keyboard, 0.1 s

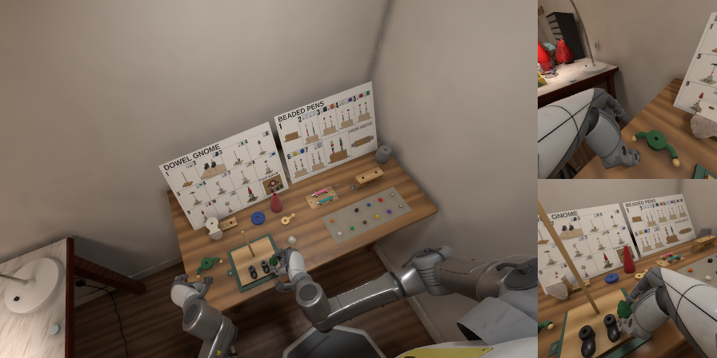R -67 923 251, -66 73 19, 30 2 95, 11, tips 15 30 134, 17 68 135, 7 47 72, -11 44 64. L -331 914 197, 8 85 52, 99 0 -15, 37, tips 13 -14 134, 16 -88 136, 7 -47 80, -11 -43 71. Camera 983, -8 84 53, 100 9 0

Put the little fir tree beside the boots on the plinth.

R> f4 x11
